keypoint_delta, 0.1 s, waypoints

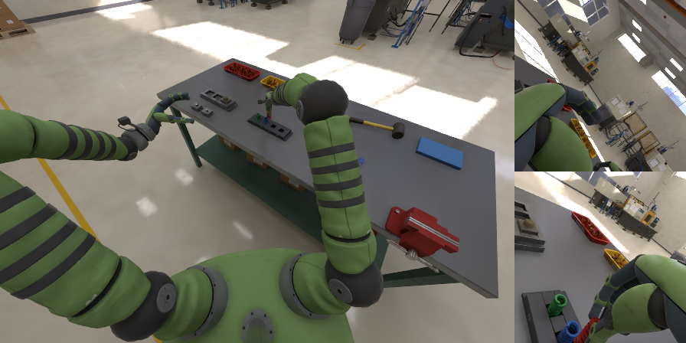R 68 577 832, -2 97 26, -10 -26 96, 23, tips 15 22 147, 23 60 144, 6 61 144. L -252 371 555, 94 -2 33, 33 10 -94, 118, tips 15 27 141, 23 -110 144, 6 -110 144. Camera 702, 0 81 59, 100 0 0

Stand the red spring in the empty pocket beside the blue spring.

R525529500502497512507505484t501507501i499494498m500495498 L500500500501501500501500500
